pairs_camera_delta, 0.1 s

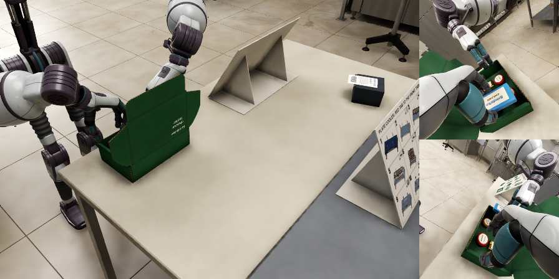R -319 -31 1123, 1 78 63, 66 -48 58, 62, tips 21 17 153, 30 99 155, 5 100 154. L -155 -96 1209, 5 80 60, 66 -48 58, 51, tips 21 -24 153, 30 -95 155, 6 -96 154. Base. Camera 1618, 0 -77 -63

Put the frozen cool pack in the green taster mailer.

R: position x=+1 y=+0 z=+0 rotation rx=+0.0 ry=-0.3 rz=+0.3 grip=+1 thumb thumb_x=+0 thumb_y=+0 thumb_z=+0 index index_x=+0 index_y=+0 index_z=+0 middle middle_x=+0 middle_y=+0 middle_z=+0 | L: position x=-15 y=+31 z=-11 rotation rx=-0.2 ry=+0.0 rz=+0.0 grip=-15 thumb thumb_x=+2 thumb_y=-21 thumb_z=-4 index index_x=-1 index_y=+14 index_z=-2 middle middle_x=+0 middle_y=+6 middle_z=-1 | base forward=+0 left=+0 turn_left=+0.0
